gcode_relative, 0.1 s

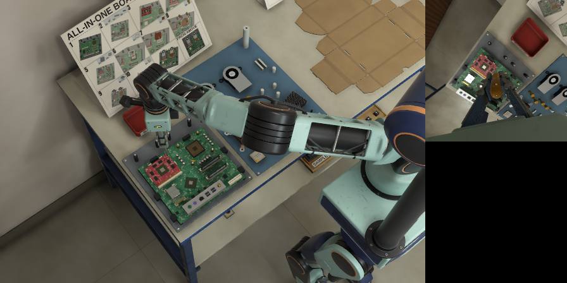R 502 356 138, 1 0 -100, 82 -57 1, 18. Base. Camera -184 678 1521, 38 -27 -88, -61 -80 -2

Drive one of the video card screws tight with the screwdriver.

G91 G1 X-0.4 Y0.4 Z0.0 A-0.2 B-0.2 C-5.7 S0.0
